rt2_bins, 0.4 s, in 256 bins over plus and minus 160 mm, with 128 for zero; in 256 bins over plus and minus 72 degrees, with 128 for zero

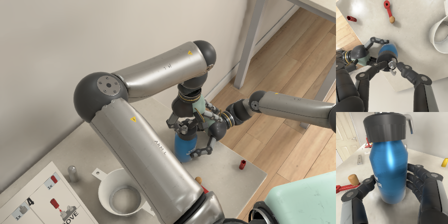R 529 125 53, -29 95 -9, 96 29 0, 63, tips 0 -42 144, 23 38 146, 0 38 147, -23 38 146. L 514 145 185, 0 -1 -100, -9 100 -1, 21, tips 0 20 145, 23 -103 129, 0 -18 147, -23 -103 129. Base. Camera -87 417 1139, 56 -20 -80, -28 -96 4

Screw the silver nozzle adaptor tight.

0 128 128 128 128 128 128 158 128 128 128 128 128 128 128 128 128 128 128 128 128 128 125 128 128 132 252 128 125 127 128 128 129 128 134 127 128 128 129 128 128 128
